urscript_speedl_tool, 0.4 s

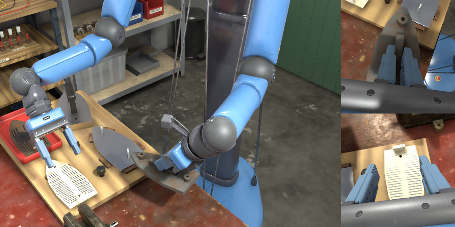R -291 718 791, 45 71 -54, -77 0 -64, 67. L -27 708 754, -56 73 40, 58 -1 82, 14. Base. Camera 1623, -1 59 81, 100 1 0

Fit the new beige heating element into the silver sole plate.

speedl(in_tool([0.009, 0.001, 0.148, 0.01, 0.00, 0.00]), a=5) # right
rq_move(130) # right
speedl(in_tool([0.000, 0.000, 0.000, 0.00, 0.00, 0.00]), a=5) # left
rq_move(254) # left
set_base([0.000, 0.000, 0.000])
